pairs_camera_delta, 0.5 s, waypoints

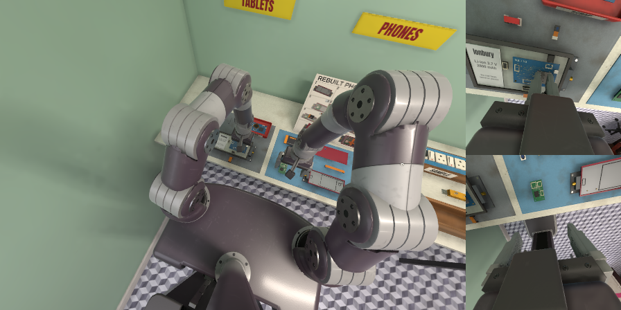R 229 55 728, 0 44 90, 93 33 -16, 94. L 45 -43 913, 1 44 90, 93 33 -17, 13. Camera 843, 0 -44 -90

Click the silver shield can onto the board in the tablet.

R: position x=+0 y=+0 z=+0 rotation rx=+0.0 ry=+0.0 rz=+0.1 | L: position x=+0 y=+4 z=+6 rotation rx=+0.3 ry=+0.0 rz=+0.0
